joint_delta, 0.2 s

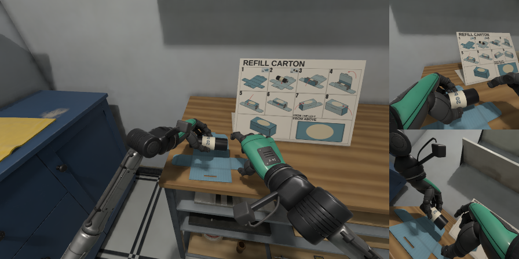R joints 21 41 -33 140 -6 -52 45, 499 -68 105, 64 23 -74, 69 26 67, 52, tips 15 0 124, 15 91 125, 6 44 74, -10 40 66, -21 39 60. L joints 30 15 -20 114 31 -60 37, 570 16 77, 19 -65 -74, -96 3 -27, 36, tips 15 -20 124, 21 -71 126, 4 -71 125, -13 -68 121, -28 -68 109. Torso joints 188. Base. Camera 178 9 427, 79 9 -61, 10 -99 -2

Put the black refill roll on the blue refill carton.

R500498499500499498499499t500501500i500501500m500500500r500500500l500500500 L460500495552457490531485t500485497i500508498m500504499r500501500l500500500 B500500500
